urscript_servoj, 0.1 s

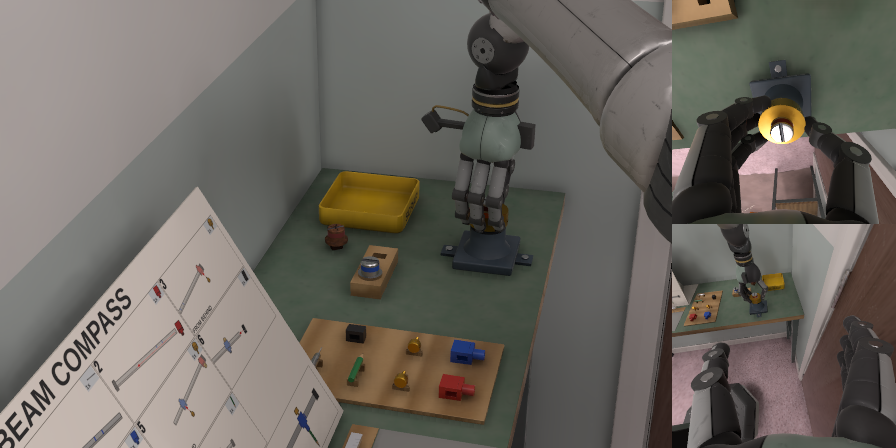R joints -4 56 43 137 -80 8 173, 464 -298 295, 65 58 -50, 68 -74 2, 126, tips 0 -75 145, 23 74 147, 0 74 147, -23 74 147. L joints 103 -3 -134 57 -57 35 -79, 657 51 72, 0 1 -100, 60 -80 -1, 45, tips 0 30 144, 23 -23 146, 0 -33 147, -23 -23 146. Torso joints 705. Base. Camera -457 796 778, 80 -37 -48, -43 -90 -2
servoj([-0.0780, 0.9693, 0.7579, 2.3905, -1.3882, 0.1378, 3.0169]) # right
rq_move(0) # right
set_thumb([0.000, -0.075, 0.145]) # right
set_index([0.023, 0.074, 0.147]) # right
set_middle([0.000, 0.074, 0.147]) # right
set_ring([-0.023, 0.074, 0.147]) # right
servoj([1.8056, -0.0478, -2.3446, 0.9904, -0.9994, 0.6070, -1.3769]) # left
rq_move(164) # left
set_thumb([0.000, 0.030, 0.144]) # left
set_index([0.023, -0.023, 0.146]) # left
set_middle([0.000, -0.033, 0.147]) # left
set_ring([-0.023, -0.023, 0.146]) # left
set_torso([0.705])
set_base([0.000, 0.000, 0.0000])

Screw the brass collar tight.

servoj([-0.0751, 0.9725, 0.7583, 2.3913, -1.3885, 0.1398, 3.0212]) # right
servoj([1.7915, -0.0371, -2.3017, 0.9775, -1.0473, 0.5769, -1.7885]) # left
rq_move(194) # left
set_thumb([0.000, 0.004, 0.135]) # left
set_index([0.023, -0.014, 0.144]) # left
set_middle([0.000, -0.011, 0.142]) # left
set_ring([-0.023, -0.014, 0.143]) # left
set_torso([0.704])
set_base([0.000, 0.000, 0.0001])
